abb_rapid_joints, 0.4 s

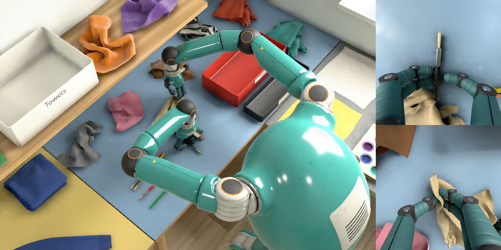R joints 121 41 -102 62 -69 73 43, 632 -111 31, -3 1 -100, -100 1 3, 0, tips 0 -5 143, 12 6 145, -12 6 145. L joints 109 43 -84 106 -96 79 171, 451 23 0, 1 -1 -100, 10 100 -1, 18, tips 0 18 129, 12 -17 130, -12 -17 131. Torso joints 364. Base. Camera -264 768 1614, 39 -41 -82, -76 -65 -4
T_ROB_R: MoveAbsJ [121.4,40.9,-101.9,61.8,-69.0,73.0,42.9], vmax, fine, tool0;
T_ROB_R: g_MoveTo 0.0;
T_ROB_R: Set_thumb [0.0,-5.0,143.1];
T_ROB_R: Set_index [11.5,6.5,144.9];
T_ROB_R: Set_middle [-11.5,6.4,145.0];
T_ROB_L: MoveAbsJ [108.8,43.2,-83.6,105.6,-96.2,78.9,171.4], vmax, fine, tool0;
T_ROB_L: g_MoveTo 18.1;
T_ROB_L: Set_thumb [0.0,18.4,129.4];
T_ROB_L: Set_index [11.5,-16.6,130.3];
T_ROB_L: Set_middle [-11.5,-17.0,130.8];
Set_torso [363.9];
Set_base [0.0,0.0,0.0];

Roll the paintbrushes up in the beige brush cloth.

T_ROB_R: Set_thumb [0.0,3.9,138.4];
T_ROB_R: Set_index [11.5,-2.1,141.1];
T_ROB_R: Set_middle [-11.5,-2.6,140.9];
T_ROB_L: MoveAbsJ [108.7,43.2,-83.6,105.6,-96.3,78.8,171.4], vmax, fine, tool0;
T_ROB_L: g_MoveTo 7.2;
T_ROB_L: Set_thumb [0.0,13.3,129.5];
T_ROB_L: Set_index [11.5,-11.6,130.3];
T_ROB_L: Set_middle [-11.5,-10.8,130.9];
Set_base [0.0,0.1,0.0];
